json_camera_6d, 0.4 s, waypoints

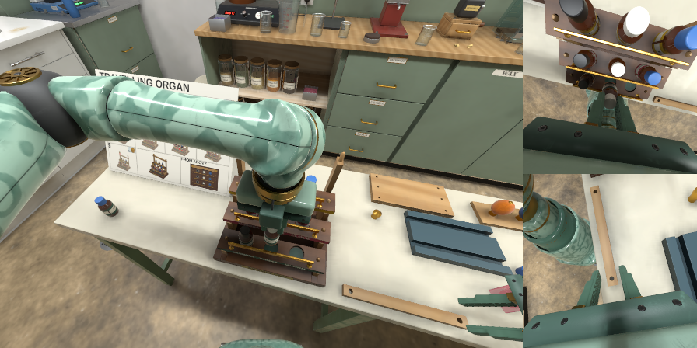R 390 262 383, -46 48 75, 24 -74 62, 33. L 22 96 388, -1 65 76, 97 18 -14, 19. Base. Head 0 50. Camera 518, 0 -64 -77
{"right": {"position": [0.390, 0.262, 0.383], "rotation": [-0.856, -0.464, -0.229, 0.237, -0.745, 0.624], "gripper": 0.033}, "left": {"position": [0.022, 0.096, 0.388], "rotation": [0.226, -0.742, 0.632, 0.974, 0.176, -0.141], "gripper": 0.019}, "base": [0.000, 0.000, 0.000], "head": [0.000, 0.871]}

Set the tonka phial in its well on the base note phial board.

{"right": {"position": [0.390, 0.262, 0.382], "rotation": [-0.855, -0.464, -0.229, 0.238, -0.745, 0.623], "gripper": 0.033}, "left": {"position": [0.023, 0.099, 0.393], "rotation": [0.226, -0.742, 0.631, 0.974, 0.174, -0.144], "gripper": 0.000}, "base": [0.000, 0.000, 0.000], "head": [0.000, 0.871]}
